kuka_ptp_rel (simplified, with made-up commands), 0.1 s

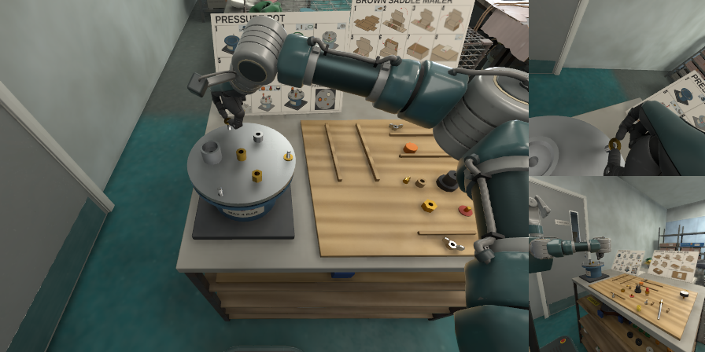R joints 92 25 -86 96 70 -65 39, 578 79 170, 1 0 -100, 80 60 1, 6, tips 18 32 107, 18 61 108, 7 45 63, -10 42 56, -22 42 51. Torso joints 654. Base. Head 0 52. Camera 130 -2 538, 62 0 -79, 0 -100 0

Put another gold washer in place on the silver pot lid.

PTP_REL {A1 -0.13, A2 0.05, A3 -0.06, A4 0.08, A5 -0.15, A6 0.09, A7 0.06}
GRIP(0.0)
